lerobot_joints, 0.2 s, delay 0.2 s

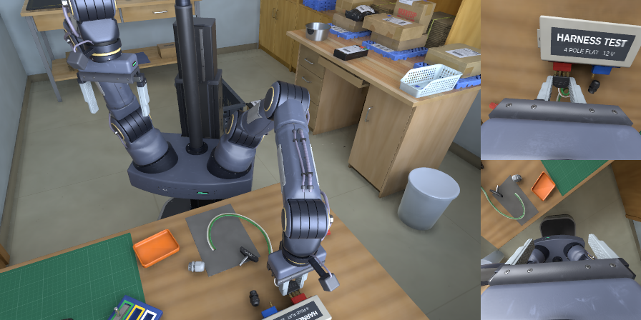R joints -49 21 -9 57 -13 115 35, 372 -63 338, 0 0 -100, 0 -100 0, 110. L joints 7 42 -4 57 -18 78 23, 588 348 39, -1 0 -100, 49 -87 0, 31. Torso joints 329. Base. Camera 973 265 697, -78 -7 -63, -10 100 1
{"right_j1.pos": -48.6, "right_j2.pos": 20.6, "right_j3.pos": -9.3, "right_j4.pos": 56.7, "right_j5.pos": -13.4, "right_j6.pos": 115.3, "right_j7.pos": 35.1, "right_grip.pos": 100, "left_j1.pos": 6.7, "left_j2.pos": 41.8, "left_j3.pos": -4.0, "left_j4.pos": 57.1, "left_j5.pos": -17.6, "left_j6.pos": 78.4, "left_j7.pos": 23.0, "left_grip.pos": 28, "t1.pos": 329.3, "forward.pos": 0.0, "left.pos": 0.0, "turn_left.pos": 0.0}

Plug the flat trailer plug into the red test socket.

{"right_j1.pos": -48.5, "right_j2.pos": 20.7, "right_j3.pos": -9.3, "right_j4.pos": 56.6, "right_j5.pos": -13.4, "right_j6.pos": 115.3, "right_j7.pos": 35.0, "right_grip.pos": 100, "left_j1.pos": 6.9, "left_j2.pos": 42.4, "left_j3.pos": -4.1, "left_j4.pos": 56.1, "left_j5.pos": -17.8, "left_j6.pos": 77.8, "left_j7.pos": 22.6, "left_grip.pos": 1, "t1.pos": 329.3, "forward.pos": 0.1, "left.pos": 0.0, "turn_left.pos": 0.0}
